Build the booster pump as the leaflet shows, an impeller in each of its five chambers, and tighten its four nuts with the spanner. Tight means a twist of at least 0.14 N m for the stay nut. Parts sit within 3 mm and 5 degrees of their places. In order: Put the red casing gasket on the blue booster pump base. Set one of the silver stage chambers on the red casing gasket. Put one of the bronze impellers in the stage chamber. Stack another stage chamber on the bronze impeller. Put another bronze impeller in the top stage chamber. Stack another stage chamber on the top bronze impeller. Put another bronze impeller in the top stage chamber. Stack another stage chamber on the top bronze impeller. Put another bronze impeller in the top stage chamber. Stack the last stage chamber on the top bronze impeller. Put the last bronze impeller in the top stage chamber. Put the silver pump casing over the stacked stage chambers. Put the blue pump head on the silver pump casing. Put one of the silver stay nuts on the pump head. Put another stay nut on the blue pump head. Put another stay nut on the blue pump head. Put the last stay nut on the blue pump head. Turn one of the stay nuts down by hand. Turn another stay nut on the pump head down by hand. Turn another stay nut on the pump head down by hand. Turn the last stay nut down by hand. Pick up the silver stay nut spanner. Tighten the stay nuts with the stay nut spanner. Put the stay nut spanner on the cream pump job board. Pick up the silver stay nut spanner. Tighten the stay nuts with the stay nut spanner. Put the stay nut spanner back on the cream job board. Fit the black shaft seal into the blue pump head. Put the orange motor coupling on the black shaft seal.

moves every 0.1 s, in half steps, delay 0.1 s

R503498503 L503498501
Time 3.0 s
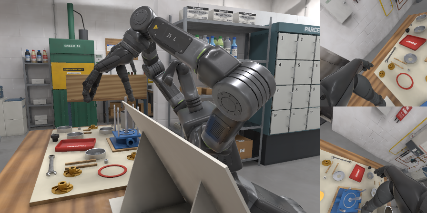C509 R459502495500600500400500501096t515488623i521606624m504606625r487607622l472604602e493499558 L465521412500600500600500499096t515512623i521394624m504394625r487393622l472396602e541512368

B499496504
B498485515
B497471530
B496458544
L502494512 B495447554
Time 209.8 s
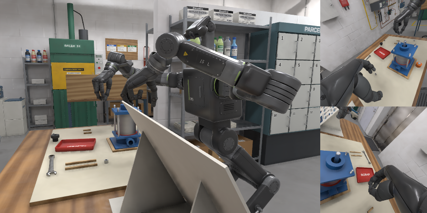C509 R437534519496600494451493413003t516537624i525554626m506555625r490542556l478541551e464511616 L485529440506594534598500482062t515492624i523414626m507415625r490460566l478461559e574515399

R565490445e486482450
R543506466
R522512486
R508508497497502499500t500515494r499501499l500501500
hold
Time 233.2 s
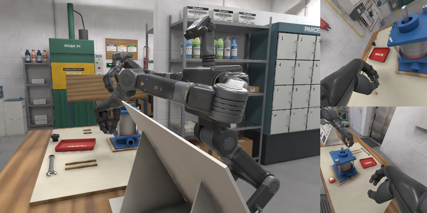C509 R442529559526594478435500424019t515530624i524564626m506563625r490541566l479539559e485515647 L454554456494600503587507452003t515463624i524445626m506444625r490458556l478459551e546523405

L511412579500502500500e460454518
L512418583e459456521
L514424586502502499500e454456527
L513438585
L510456577500502500500
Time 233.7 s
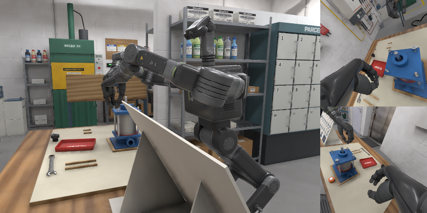C509 R442529559526594478436500424019t515530624i524564626m506563625r490541566l479539559e485516647 L456534475494600504587507451003t515463624i524445626m506444625r490458556l478459551e536513410

L508486552
L506506530
L506512511
hold
hold
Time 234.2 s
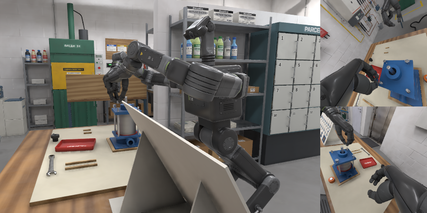C509 R442529559526594478435500424019t515530624i524564626m506563625r490541566l479539559e485515647 L458533485494600503587507450003t515463624i524445626m506444625r490458556l478459551e530510414

hold
L501510497504500501500
L501520496507500502500
L502528495
L503526497
L504524499
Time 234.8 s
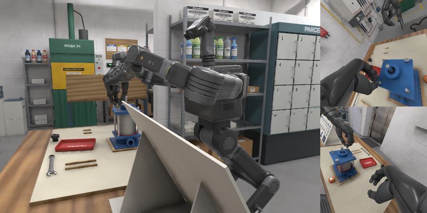C509 R442529559526594478435500424019t515530624i524564626m506563625r490541566l479539559e485515647 L457536485494600506586509451003t515463624i524445626m506444625r490458556l478459551e531513413

L502518499
L502510499
hold
hold
hold
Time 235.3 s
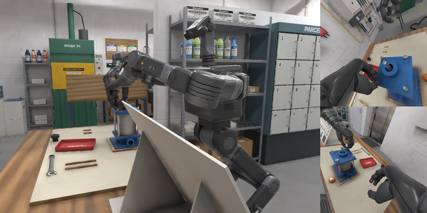C509 R442529559526594478435500424019t515530624i524564626m506563625r490541566l479539559e485515647 L457540485493600506586509451004t515463624i525444626m506444625r490458556l478459551e532515413

hold
Lt501492497i499505498m500503498
Lt500501500i500501500m500501500
Li500499500m500499500
Lt500501500i500498500m500498500
Lt500501500i500497500m500497500
Lt500502500i500497500m500497500
Lt500505500i500493499m500494500r500501504l500500502
Li499494499l500501503
Lt500502500i499497500r500501507l501502506
Ll500501504
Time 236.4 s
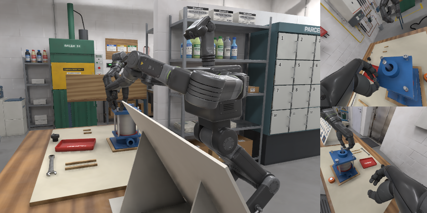C509 R442529559526594478436500424019t515530624i524564626m506563625r490541566l479539559e485515647 L457540485494600506587509451017t515469624i525437625m506438625r490459559l478459553e532515413

Lr500501504l500500502
Lm500500501r500500502l500500502
Lr500500502
Lr500500502
Ll500500502
R501498497t500498500i500503500m500503500 L502496499
R492498494 L502486499
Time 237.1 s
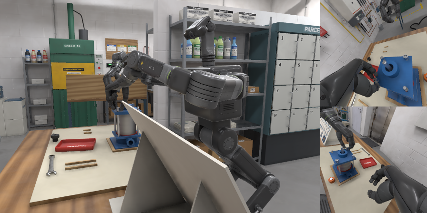C509 R442529559526594478435500424019t515530624i524564626m506563625r490541566l479539559e485515647 L457540485493600506587509451018t515469624i524437626m506436626r490460566l478461559e532515413

R479500488503504501500 L504472499l501500500
R457508481503508503500 L505452496502500499500
R441516470504512505500 L509436488503496497500
R423528464505518507500 L521432465506490494500
R416536460506522511500 L537442438511486490500e548478473
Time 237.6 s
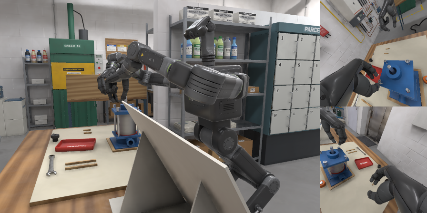C509 R432532554523595478431500427024t514528624i524566626m506566625r490541566l479539559e480516643 L458531484495600508587508452018t515469624i524437626m506436626r490460566l479460559e531511413

R413544459508526512500 L552466414515482488500e573494459
R415550458509528514500 L558486405515480488500e586510455
R416554460511530513500e464504447 L559504403517480488500e589520458
R414558461511530513500 L557512403517480488500e592520465
R414556461511530513500 L557514403517480488500
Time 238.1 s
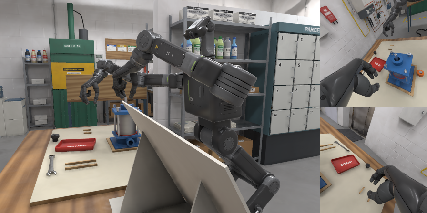C509 R410544545510598482417498444024t514528624i524567626m506566625r490541566l479539559e471518631 L471526463502598520594505467018t515469624i524437626m506436626r490460566l479461559e548511404

R414560461511530513500 L556514406517480488500
R415560462512530511500 L553512415516484490500
R415560462512530511500 L544508427513488493500
R414558461512528511500 L533504448507492495500
R415554462512526509500e473510395 L522500467503496497500
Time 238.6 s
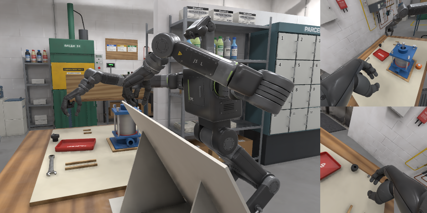C509 R388559535499600491406495466024t514528624i524567626m506566625r490541566l479539559e462521612 L483529443506594533598501481018t515469624i524437626m506437626r490460566l479461559e570515399

R420548467509522507500e476506392 L512498485
R428540470508518506500
R448528478506512504500 L503496501
R466518487504508505500
R483506495
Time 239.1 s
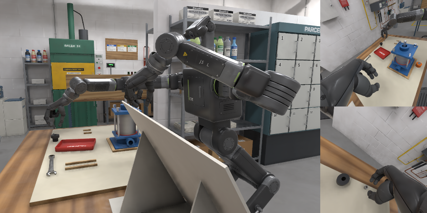C509 R371569528495600498402494480024t514528624i524567626m506566625r490541566l479539559e458523588 L485529440506594534598500482018t515469624i524437626m506436626r490460566l479461559e574516399

hold
L501498504
hold
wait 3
R499496504 L499498504
hold
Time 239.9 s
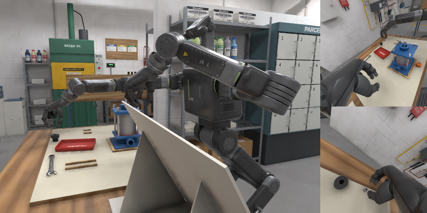C509 R370570527493600499402493480024t514528624i524567626m506566625r490541566l479539559e458523585 L485529440506594533598500482018t515469624i524437626m506436626r490460566l479461559e574516399

hold
hold
R501506504
R502516506
R502532506
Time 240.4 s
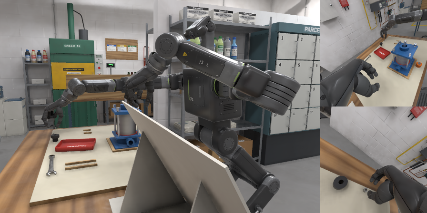C509 R369571528493600499402493480024t514528624i524567626m506566625r490541566l479539559e458523584 L485529440506594533598500482018t515469624i524437626m506436626r490460566l479461559e574516399

R502538506500498500500
R503538503
R503532503
R503524501
R501518504
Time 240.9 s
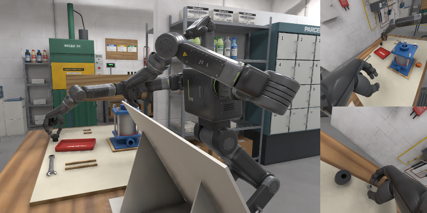C509 R370579528493600499402493480024t514528624i524567626m506566625r490541566l479539559e458528584 L485529440506594533598500482018t515469624i524437626m506436626r490460566l479461559e574516399

R501508502
Rt501500500
hold
Rt501499500
hold
Rt501504500i500494500m500495500
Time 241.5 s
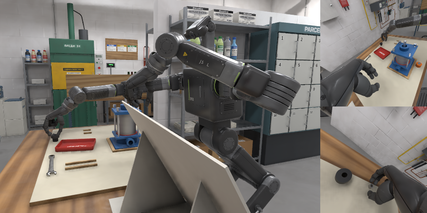C509 R370580528493600499402493480024t514527624i524567626m506566625r490541566l479539559e458529584 L485529440506594533598500482018t515469624i524437626m506436626r490460566l479461559e574516399

hold
Ri500494500
Rt501505500i500494500m500495500
Rt501505500i500494500m500495500
Rt501506500i500494500m500495500
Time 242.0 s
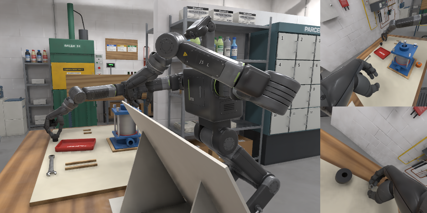C509 R370580528493600499402493480015t514529625i524559626m507560625r490541566l479539559e458529584 L485529440506594534598500482018t515469624i524437626m506436626r490460566l479461559e573516399

Rt500507500i500493500m500495500
Rt500507499m500495500
Rt500504499i499496499m500497500
Rt501510497i498496498m499497498r500500499
Rt502516495i498494497m499495497r500500497l500500497
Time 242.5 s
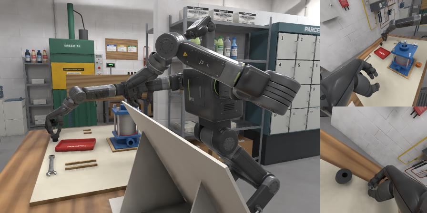C509 R370580528493600499402493480007t514531625i524552626m507555626r490541566l479539559e458529584 L485529440506594534598500482018t515469624i524437626m506436626r490460566l479461559e573516399

Rt503522493i498492497m499493496
Rt503520493r500500497
Rt502517494i497490496m500493496r500500497l501500498
Rl501501498
Rm500492496r499500497l501501498
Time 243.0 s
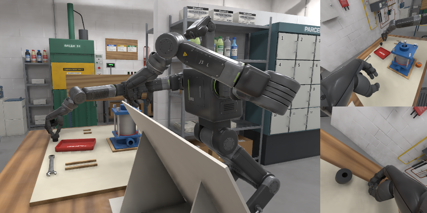C509 R370580528493600499402493480002t514536624i525552626m506554625r491540562l479540556e458529584 L485529440506594534598500482018t515469624i524437626m506436626r490460566l479461559e573516399

Rr499500497l500500498
R501502504
R501496504r500501497l500500498
R501488504
R501474502
R504460501r500501499l500501499
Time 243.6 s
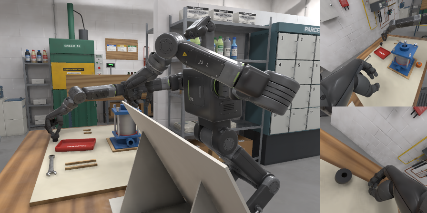C509 R370580528493600499402493480003t514536624i525552626m506555625r490541557l479540552e458529584 L484529440506594534598500482018t515469624i524437626m506436626r490460566l479461559e574516399

R519446493500498500500
R534440488500494500500e497468527
R555430476500492500500t503516495r500501499l500501499
R572430470499490498500
R584430462499490498500
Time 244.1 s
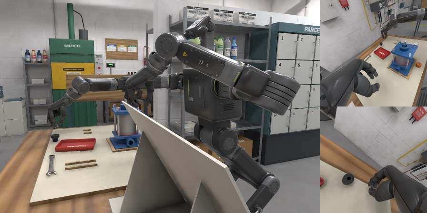C509 R377566525493600499403493476003t514536624i525552626m506555625r490542556l478542551e458522589 L485529440506594534598500482018t515469624i524437626m506436626r490460566l479461559e574516399

R588432462499488498500
R590436462500488500500
R594438460500486500500
R596442460499486498500e502470506
R596444460499486498500
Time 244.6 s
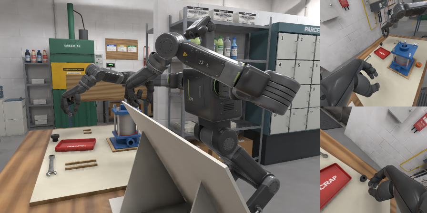C509 R398551515492600498406492466003t514536624i525552626m506555625r490542556l478542551e458516596 L485529440506594534598500482018t515469624i524437626m506436626r490460566l479461559e574516399

R596448460499486498500
R598452459501486497500
R600450458501484497500
R600452460499484498500
R600456465500486500500e501468478
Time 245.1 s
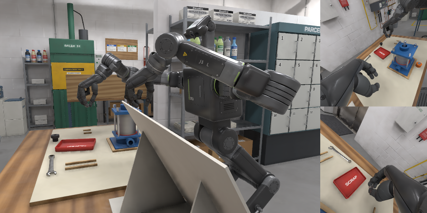C509 R422539505494600497411493455003t514536624i525552626m506555625r490542556l478542551e458510595 L485529440506594534598500482018t515469624i524437626m506436626r490460566l479461559e574515399

R602458466500486500500
R604460465500486500500
R606462464499486498500
R608468468499486498500
R609472472499486498500
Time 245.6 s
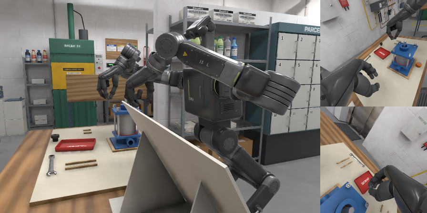C509 R447529495494600496417493445003t514536624i525552626m506555625r490542556l478542551e459503589 L485529440506594534598500482018t515469624i524437626m506436626r490460566l479461559e574516399

R611480478500488500500e506474457 L501498504
R609492485502490499500e508474457
R597512497502492499500e504486471
R580524510499492498500
R552532520499494498500
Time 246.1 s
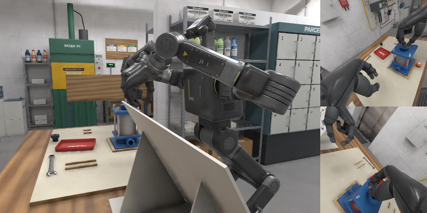C509 R473528491494600496422493438003t514536624i525552626m506555625r490542556l478542551e460497579 L485529440506594534598500482018t515469624i524437626m506436626r490460566l479461559e574515399

R526526520
R509516514
hold
hold
hold
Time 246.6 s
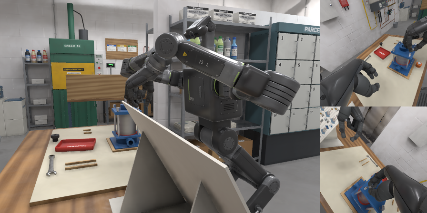C509 R478533494495600495423493436003t514536624i525552626m506555625r490542556l478542551e459500580 L485529440506594533598500482018t515469624i524437626m506436626r490460566l479461559e573515399

hold
R502508499499500503500
R501518496498498505500
R503526497
R502524499499500503500
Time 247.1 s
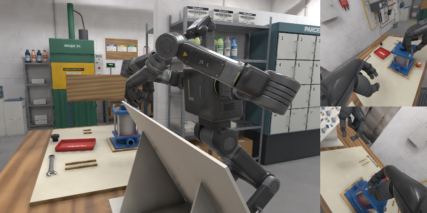C509 R478535493493600495424491436003t514536624i525552626m506555625r490542556l478542551e459501579 L485529440506594533598500482018t515469624i524437626m506436626r490460566l479461559e574515399

R501522502
R501518502
R501510504i497489496m499491495r499501500
hold
hold
